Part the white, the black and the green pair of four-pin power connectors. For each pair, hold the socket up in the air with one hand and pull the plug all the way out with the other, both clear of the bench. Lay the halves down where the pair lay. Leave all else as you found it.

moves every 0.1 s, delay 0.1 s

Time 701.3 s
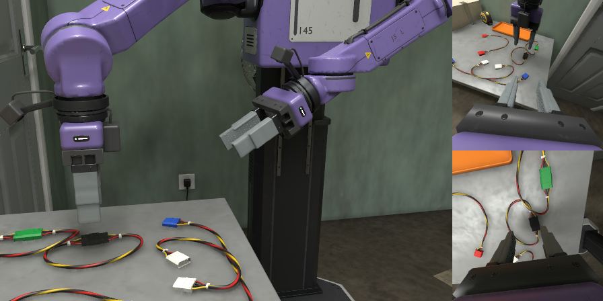C517 R449569394500600500473500596052e499475449 L498554423420550466461500592040e609486473

L498498504
hold
hold
hold
R501503500501500500479
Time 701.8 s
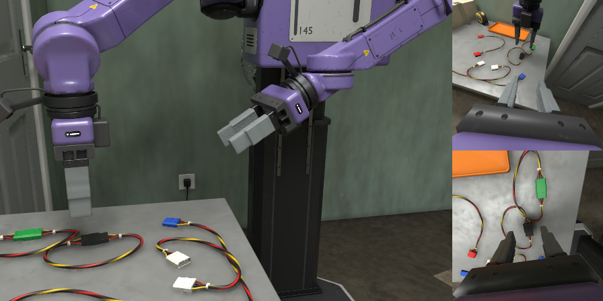C517 R446569396500600500469500595052e496472449 L497553425420550468463500593040e609486473

R502507501
R504514501500499500500
R506520501
R507524501
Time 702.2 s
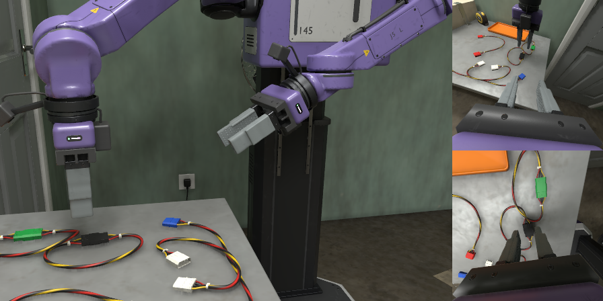C517 R446571396500600500469500595031e496474449 L497553425420550468463500593040e609486473

R507526502500499500500
R506524501
R504520501500499500500
R502513500
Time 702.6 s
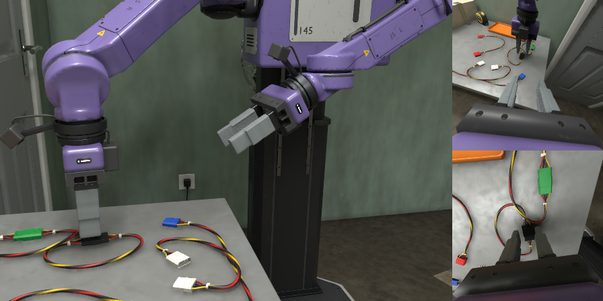C517 R449579397500600500467500595031e497478448 L497553425420550468463500593040e609486473

R500508501
R499504500
R497502499
R496500498
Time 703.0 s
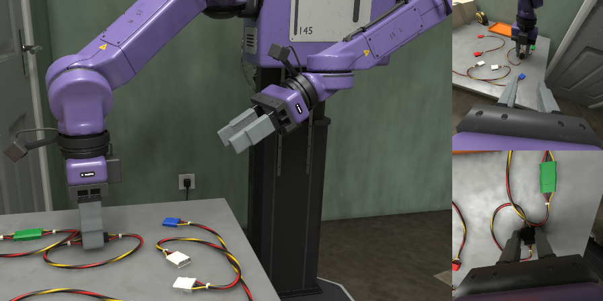C517 R449583397500600500467500594031e496481447 L497553425420550468463500593040e609486473

R494500498
R494500498
R495500499
hold
